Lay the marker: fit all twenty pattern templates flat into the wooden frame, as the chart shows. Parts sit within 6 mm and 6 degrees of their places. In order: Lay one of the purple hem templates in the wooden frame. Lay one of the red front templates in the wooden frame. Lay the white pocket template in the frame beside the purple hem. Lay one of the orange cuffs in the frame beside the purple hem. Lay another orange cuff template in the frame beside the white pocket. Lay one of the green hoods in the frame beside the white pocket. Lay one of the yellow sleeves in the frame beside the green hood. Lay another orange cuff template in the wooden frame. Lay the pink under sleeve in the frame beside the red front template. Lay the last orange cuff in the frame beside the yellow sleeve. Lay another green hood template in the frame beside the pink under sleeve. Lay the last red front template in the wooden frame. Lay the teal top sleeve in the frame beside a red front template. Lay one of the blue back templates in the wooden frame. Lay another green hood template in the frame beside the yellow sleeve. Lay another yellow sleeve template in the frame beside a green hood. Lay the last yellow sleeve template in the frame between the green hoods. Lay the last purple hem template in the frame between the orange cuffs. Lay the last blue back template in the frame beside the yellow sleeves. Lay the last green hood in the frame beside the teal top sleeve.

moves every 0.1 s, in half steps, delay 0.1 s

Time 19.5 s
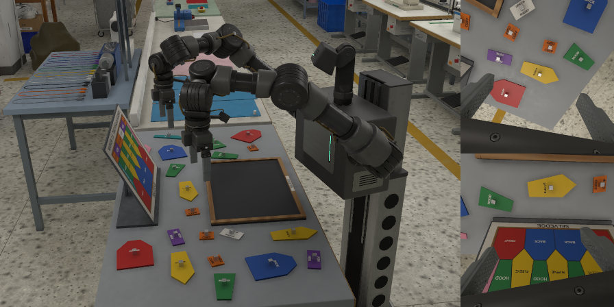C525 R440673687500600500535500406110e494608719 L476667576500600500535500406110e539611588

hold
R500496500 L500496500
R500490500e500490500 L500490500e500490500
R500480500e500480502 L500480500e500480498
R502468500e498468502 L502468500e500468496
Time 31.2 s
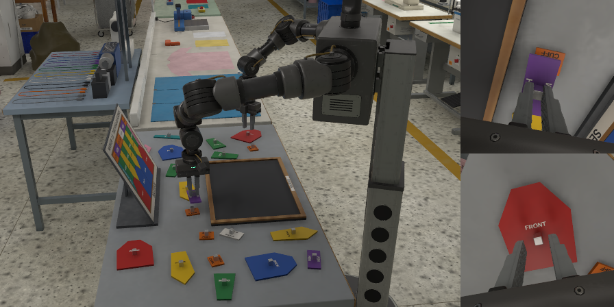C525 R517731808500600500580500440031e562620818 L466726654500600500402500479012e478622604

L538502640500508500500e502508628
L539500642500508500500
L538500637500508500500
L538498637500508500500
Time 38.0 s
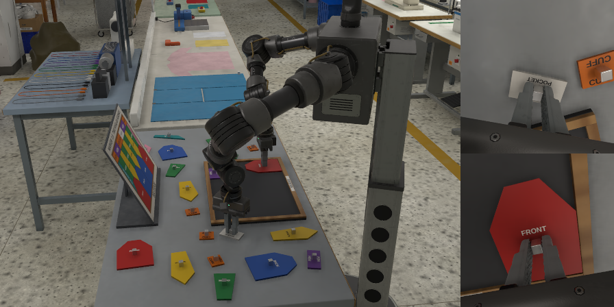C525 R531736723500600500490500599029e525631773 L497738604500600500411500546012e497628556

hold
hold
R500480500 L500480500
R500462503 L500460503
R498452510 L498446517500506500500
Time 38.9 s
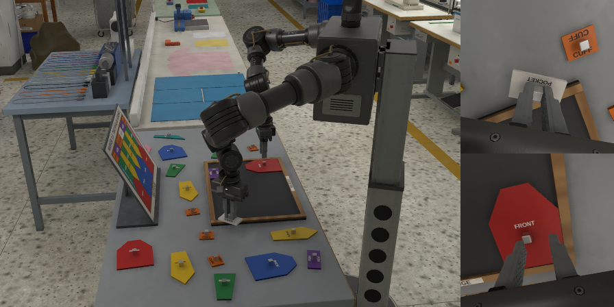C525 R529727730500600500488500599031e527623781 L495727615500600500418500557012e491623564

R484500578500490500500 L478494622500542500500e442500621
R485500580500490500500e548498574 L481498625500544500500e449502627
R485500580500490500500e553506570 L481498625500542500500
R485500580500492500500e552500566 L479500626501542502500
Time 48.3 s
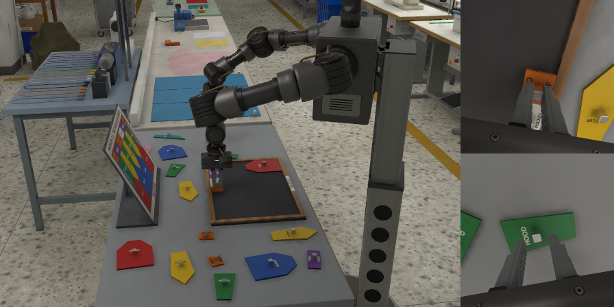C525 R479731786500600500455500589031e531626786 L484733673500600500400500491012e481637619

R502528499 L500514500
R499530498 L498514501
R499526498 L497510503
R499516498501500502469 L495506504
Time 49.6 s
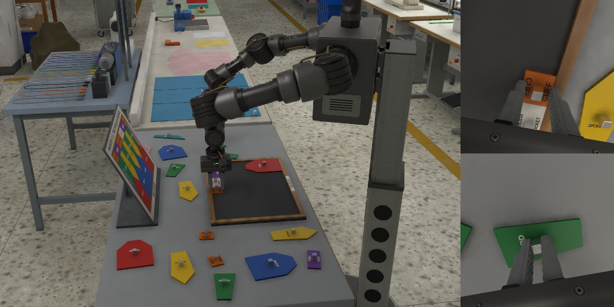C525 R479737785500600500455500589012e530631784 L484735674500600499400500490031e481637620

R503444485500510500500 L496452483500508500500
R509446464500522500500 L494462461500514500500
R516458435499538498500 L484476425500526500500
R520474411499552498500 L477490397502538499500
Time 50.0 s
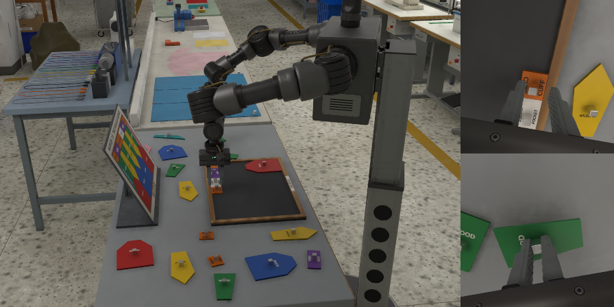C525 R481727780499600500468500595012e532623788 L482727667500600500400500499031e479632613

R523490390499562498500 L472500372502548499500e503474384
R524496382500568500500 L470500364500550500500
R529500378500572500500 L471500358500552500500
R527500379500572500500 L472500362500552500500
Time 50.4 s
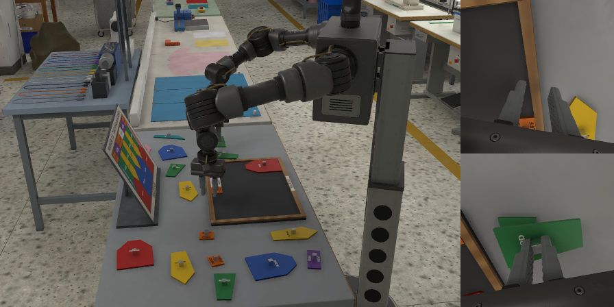C525 R485726757499600500512500599012e530626786 L476727641500600500405500532031e481627589

R529500381499572498500 L474500361500552500500
R528500376499574498500 L472500360500554500500e538474396
R527500379500574500500e475524438 L469500359500554500500e542470403
R527500379500572500500e471512428 L469500362500552500500e543472410
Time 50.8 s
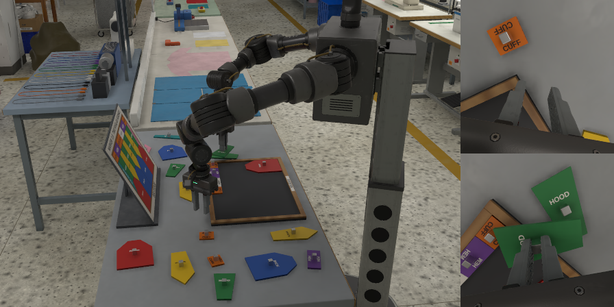C525 R491726734500600500557500582012e527632776 L471727614500600500422500563031e488622568

R528500381500572500500e468500420 L471500361500552500500e548478419
R527498379499572498500e471504415 L471498361500552500500e547480428
R527498379499572498500e472502406 L469500359498554501500
R527500382499570498500e476500405 L470500364498552501500e545496445
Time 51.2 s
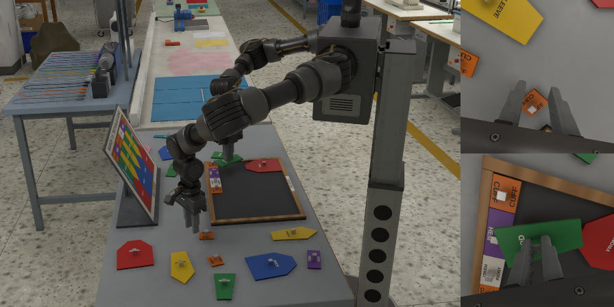C525 R496726710500600500589500547012e521633760 L465727587500600500449500586031e497618554

R524504397500562500500e481496412 L473506377498548501500e538504455
R519512419500550500500e491510430 L479512393500540500500
R510528450500534500500e501524450 L483514423500530500500
R506540472500520500500 L488514448500522500500
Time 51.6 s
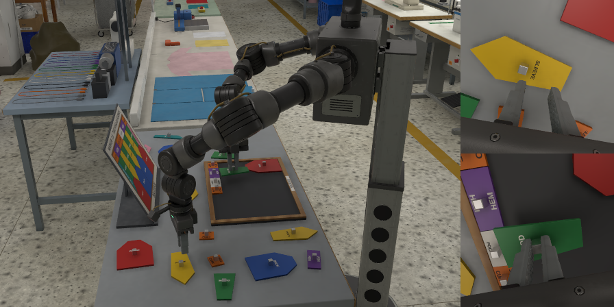C525 R500728693500600500599500513012e519634745 L460729566500600501474500597031e503619547

R502532493 L495508475498512501500
R502514499 L498504491
hold
hold
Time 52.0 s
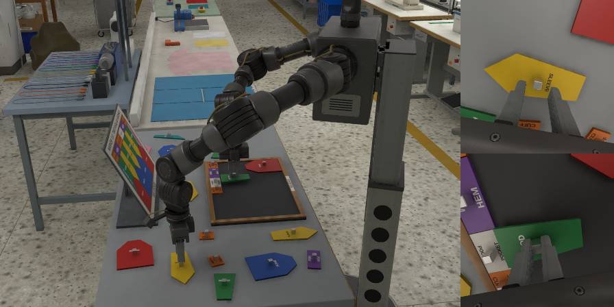C525 R500733692500600500600500510012e520637743 L460730562500600500479500598031e503619547

hold
R499504498 L501510502
R499510498 L501520502
R500514500 L501528502
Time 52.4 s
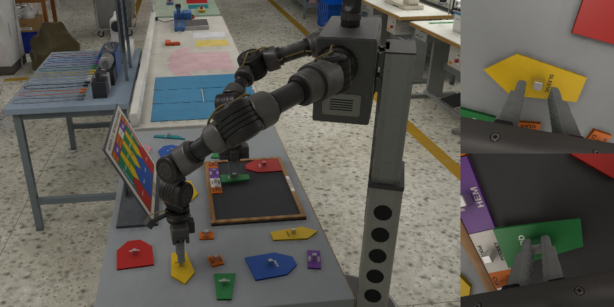C525 R500733692500600500599500510012e520638742 L460732562500600500479500598031e503620548

R500512500 L501528502
R498510501 L500524503
R496508501 L501518502500500500469
L500510500
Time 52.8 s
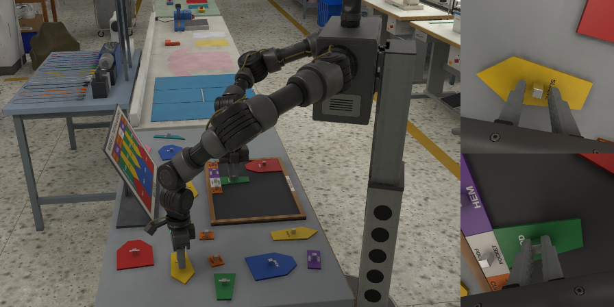C525 R499736692500600500599500510012e520639742 L460737563500600500479500598031e502623550

R499502498500500500519 L500504500
L500502500
hold
R500500500
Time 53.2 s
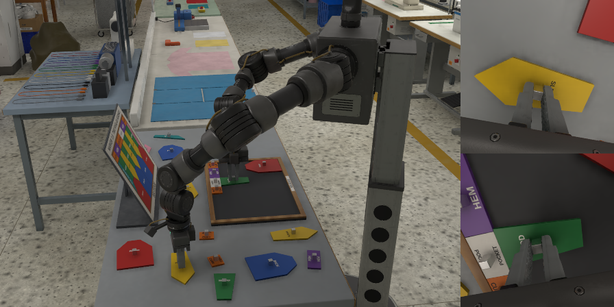C525 R499736692500600500600500510029e520639741 L460738563500600500479500598012e501624550

hold
hold
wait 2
R500480500 L500480500
R501460502 L503460503500498500500
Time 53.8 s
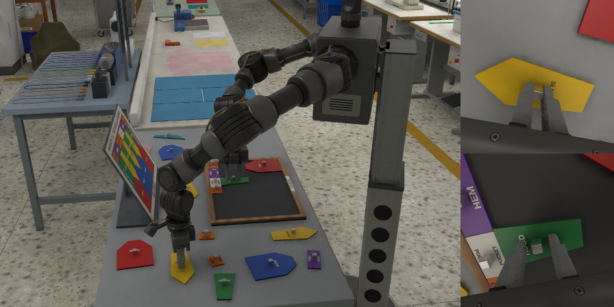C525 R499735692500600500599500510031e520639742 L460737563500600500479500598012e502623550

R509444511 L507444518500492500500
R522446523e492456540 L516446538500486500500
R542464541e495456553 L529458572500476500500
R557482557e502472566 L540474599500466500500
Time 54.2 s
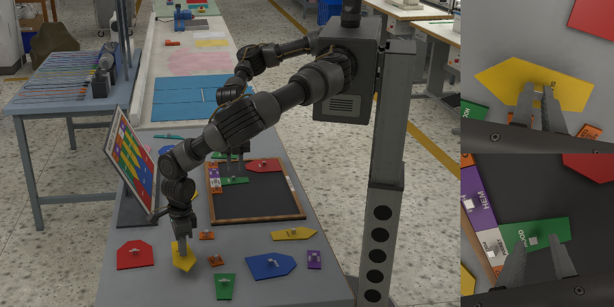C525 R503725696499600500599501510031e518631749 L462727569499600500471500596012e504618546

R570496569e512492578 L551490621499458498500
R572498575 L551496631502454499500
R575500575 L554498634502452499500e460510549
R577500574 L555500633502452499500
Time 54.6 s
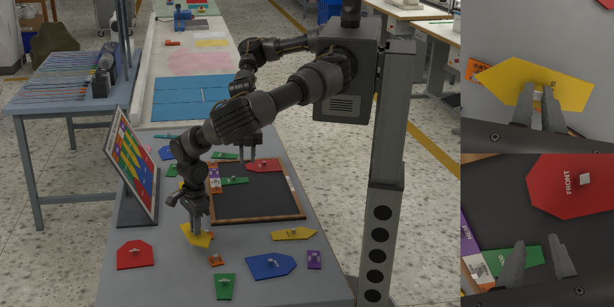C525 R517725709499600500600500510031e522631764 L472726594500600500444500583012e499620552

R577500574 L554500634500452500500
R575500575 L555500633500450500500
R576502577 L555500636500450500500
R575502575 L554498634502452499500e450522609
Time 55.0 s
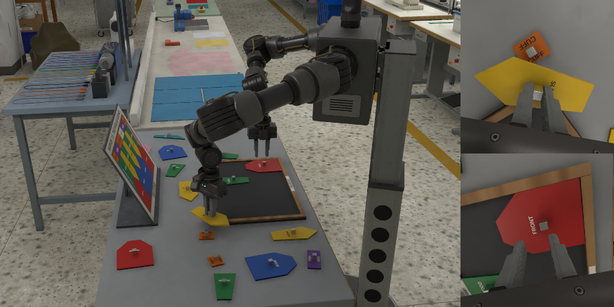C525 R531725724500600500599500510031e528632779 L483726619499600500420500560012e489625568

R578502576 L554500634502452499500
R577500574 L553498633500452500500
R577500574e555500576 L555500633500450500500
R574500574e561498574 L555500633500452500500
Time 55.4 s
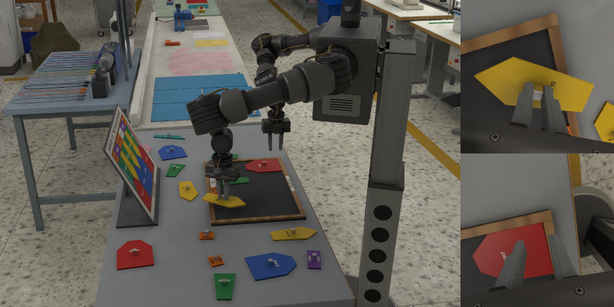C525 R546725738500600500599500510031e538633794 L493726645500600500405500532012e481630592

R567500569 L555500636502450499500e485506655
R557500557 L553500630500452500500e494500650
R543500542 L545502614500458500500e505504628
R530500527 L537510589500468500500
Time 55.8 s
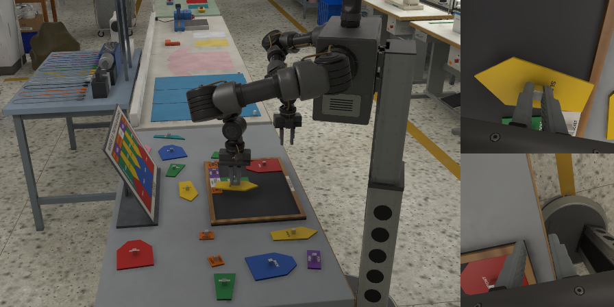C525 R558725750500600500599500510031e550633806 L503726671500600500400500501012e480632621

R516500513 L523528556502478499500
L513540528502488499500
L505532509
hold
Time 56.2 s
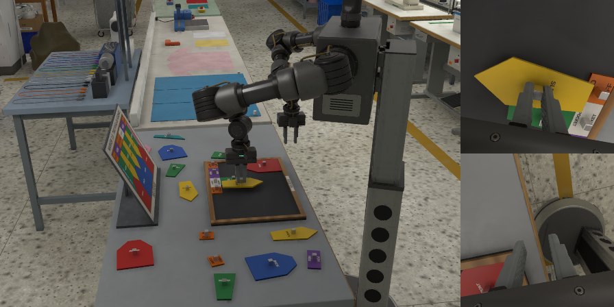C525 R560725752500600500599500510031e553633808 L507732678501600500400501491012e483638629

hold
hold
hold
L499504498
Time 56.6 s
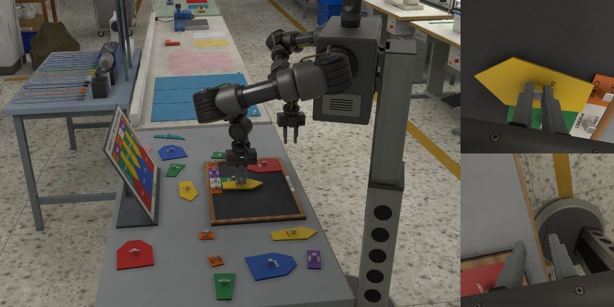C525 R560725752500600500599500510031e552633808 L507732679500600500400500491012e483638629

L497510500498500501500
L500514500
L500512503
L497510503
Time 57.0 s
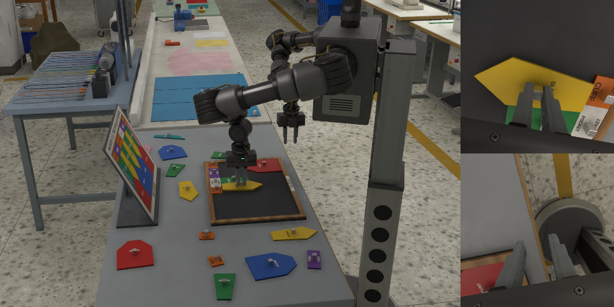C525 R560725752500600500599500510031e552633808 L507735679500600499400500491012e483639630

L494506502
L496504501
L498502501500500500519
hold
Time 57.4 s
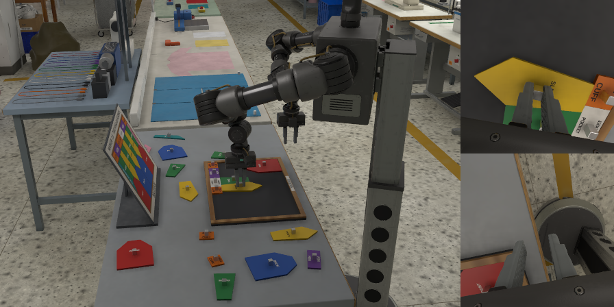C525 R560725752500600500599500510031e552633808 L506736679500600499400500491012e484640630

hold
hold
hold
hold
L500478500
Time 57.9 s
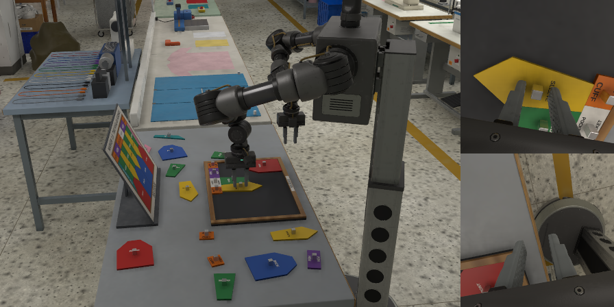C525 R560725752500600500599500510031e552633808 L506736679500600499400500491031e484640630

L500458497
L504444483e483452488
L512450464e480442482
L519466432e481454458
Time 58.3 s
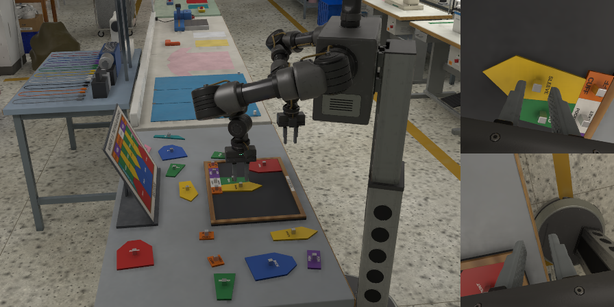C525 R560725752500600500599500510031e552633808 L507727676500600500400500491031e481632628

L527484407e487480433
L535496385e491500411
L537500376e497508399
L539502372e503510394
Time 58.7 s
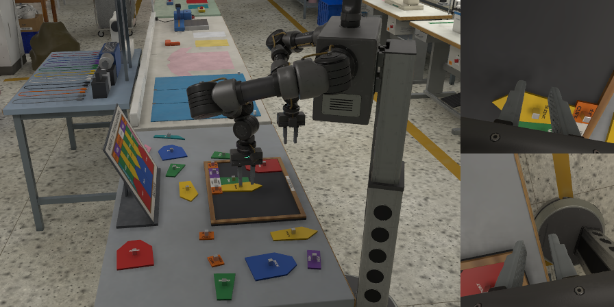C525 R560725752500600500599500510031e552633808 L513725656500600500400500491031e479630613

L539500377e507508393
L535498388500500500500e514506398
L530500405e517506408
L522500430
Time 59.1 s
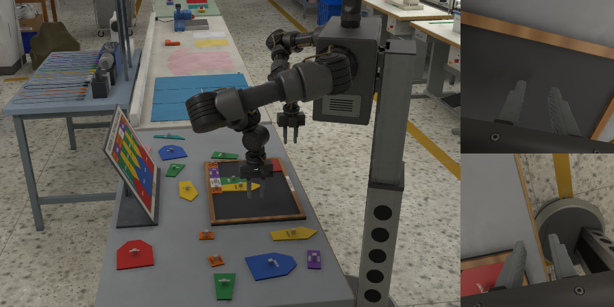C525 R560725752500600500599500510031e552633808 L519725634500600500400500491031e481631593

L516500450
L508500475
hold
hold
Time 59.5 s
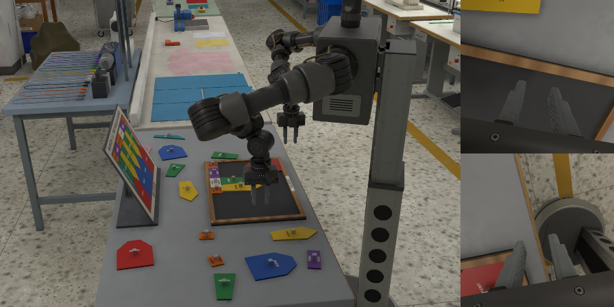C525 R560725752500600500599500510031e552633808 L521725628500600500400500491031e483632586

hold
B504500503
B514500511
B529501523
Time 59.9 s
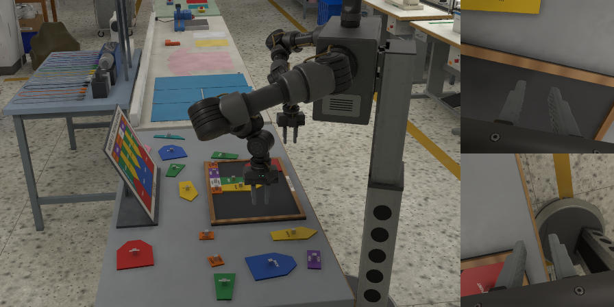C525 R557724752500600500599500511031e549633808 L521724627499600500401499490031e482632585

B543501535
L490504500 B553502543
B560503549
L501500497500498500500 B562503552
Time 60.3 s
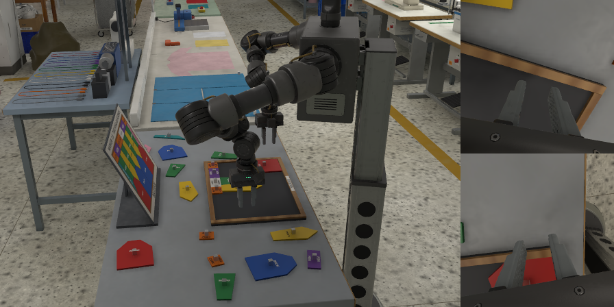C525 R527725751500600500597500523031e513633805 L505725623500600500402500478031e473632576

R501498497 B560503547
B551502541
B541501533
B527501521
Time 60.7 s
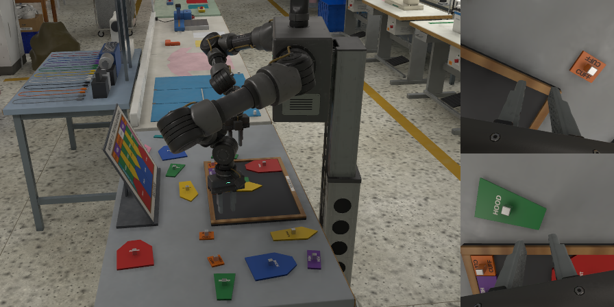C525 R496725745500600500594499534031e476633798 L491725615500600500406500466031e464632566

L505498502
R508498503
hold
R505498502
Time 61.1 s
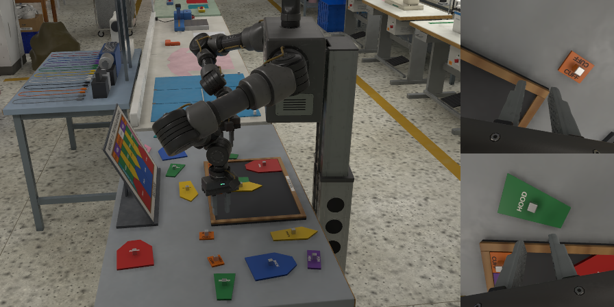C525 R494725744500600500593500536031e472633797 L490725615499600500407499464031e463632564

hold
hold
hold
hold
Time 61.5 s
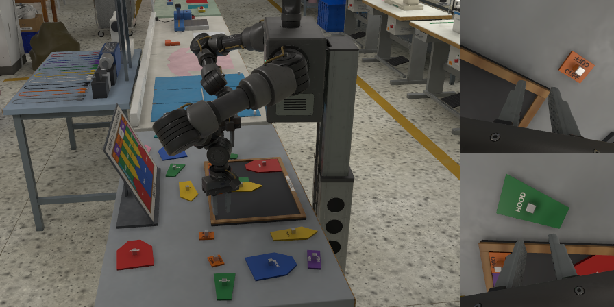C525 R493725744500600500593500536031e472633797 L489725614500600500407500464031e463632564

hold
hold
hold
R482500504500494500500 L498500490
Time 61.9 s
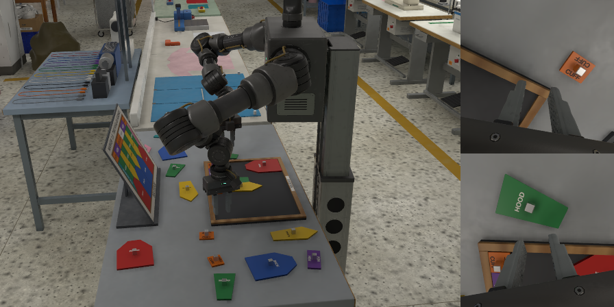C525 R493725744500600500593500536031e472633797 L489725615500600500407500464031e463632564

R463500510500486500500 L499500478
R431500518500474500500 L497500460
R407500522500464500500 L497500444
R385498528500454500500 L493500431502502499500
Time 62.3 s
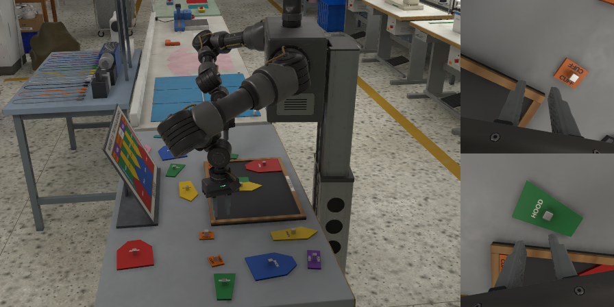C525 R482725747500600500587500550031e474629802 L489725608500600500407499464031e469631555

R377498529500452500500e501466513 L493500426
R371498530498450501500e494468501 L491500423500502500500
R370498533498450501500e487472491 L491500423
R371500534500448500500e481478482 L492500425
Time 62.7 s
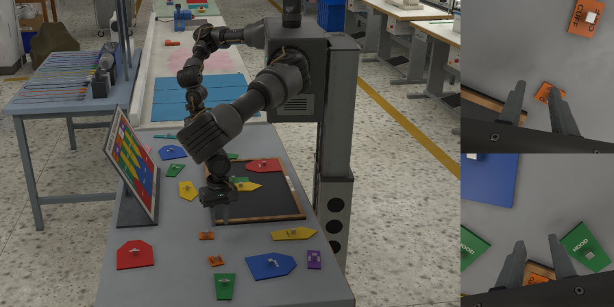C525 R457725753501600500566500575031e474623802 L487725593500600500406500465031e484626539

R372500534501448502500e473482470 L492500425
R370500533501448502500e469484461 L491508423500502500500
R371500530501450502500e464490450 L492516425
R372508532501450502500e458498436 L495522432
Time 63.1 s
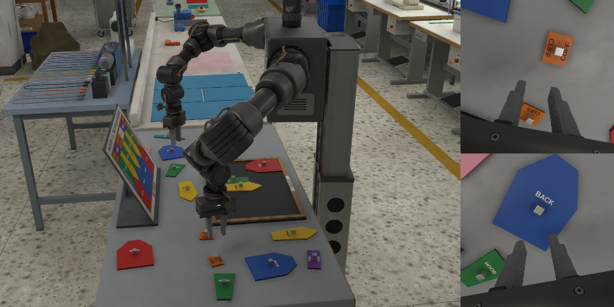C525 R432725760501600500537500593031e468621795 L485726579500600500406500466031e499622529

R376518532501450502500e456510423 L496520443
R386522530500456500500e457520410 L494518459
R401524525500462500500 L496516471
R427520518501470502500 L500510485
